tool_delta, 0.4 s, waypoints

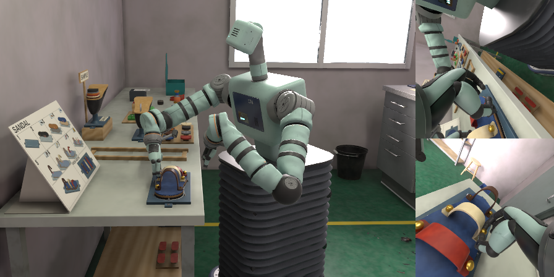R -162 509 1335, 10 99 0, 1 0 -100, 3, tips 15 27 90, 16 48 92, 5 37 58. L -8 480 1372, -34 94 -1, 1 0 -100, 11, tips 15 -23 90, 14 -56 92, 5 -37 62. Base. Camera 548, 0 27 96, 100 -1 0

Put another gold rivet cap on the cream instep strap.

R498499499500500500498t500502499i500498499m500500500 L500500500500500500501t500501500i500500499m500500500
